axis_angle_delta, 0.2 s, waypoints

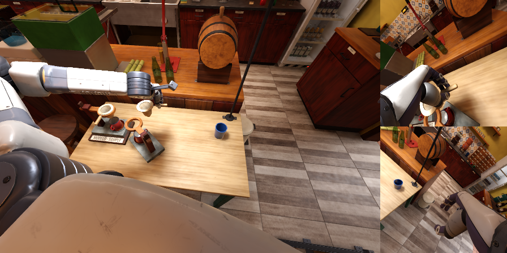R 530 -340 1309, 0 0 -100, 91 43 0, 46, tips 15 16 124, 24 77 125, 7 77 125, -10 40 66, -22 40 59. L 486 346 1086, 4 -2 -100, -88 -47 -3, 6, tips 15 -33 124, 25 -54 126, 5 -56 125, -10 -42 56, -22 -42 51. Base. Camera 116 29 1560, 53 23 -82, 40 -92 0

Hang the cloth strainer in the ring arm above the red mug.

right position: 0.0 0.0 0.0; thumb: 0.0 0.0 0.0; index: 0.0 0.0 0.0; middle: 0.0 0.0 0.0; ring: 0.0 0.1 -0.1; little: 0.0 0.0 0.0
left position: -0.9 3.9 -0.2; rotation: 0.00 0.00 1.00 17.0; gripper: 0.0; thumb: 0.3 -2.2 -0.8; index: -0.4 1.3 -0.6; middle: 0.0 1.0 -0.5; ring: 0.0 0.0 0.0; little: 0.0 0.0 0.0
base: 0.0 0.0 0.0
